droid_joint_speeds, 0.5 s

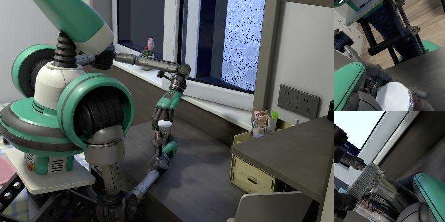R joints 12 5 -36 86 133 -12 -37, 488 136 80, 14 99 6, 99 -14 2, 27, tips 15 21 123, 21 68 124, 4 59 124, -12 64 121, -27 77 108. L joints 100 25 -103 67 129 -99 -121, 484 108 154, 0 -1 -100, 95 31 -1, 83, tips 15 3 124, 24 -95 126, 7 -96 125, -10 -40 64, -22 -39 59. Torso joints 230. Base. Camera -364 -1079 781, 55 75 -37, 82 -58 3

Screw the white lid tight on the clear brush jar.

[0.00, 0.00, 0.00, 0.00, 0.00, 0.00, 0.00, 0.87, 0.000, 0.000, 0.000, 0.000, 0.000, 0.000, 0.000, 0.000, 0.000, 0.000, 0.000, 0.000, 0.000, 0.000, 0.000, 0.14, 0.71, -0.13, 0.84, -0.02, 1.29, 1.73, 0.14, 0.000, -0.002, 0.000, 0.000, 0.000, 0.000, 0.000, 0.000, 0.000, 0.000, 0.000, 0.002, 0.000, 0.000, 0.000, 0.000, 0.000, 0.000, 0.000]
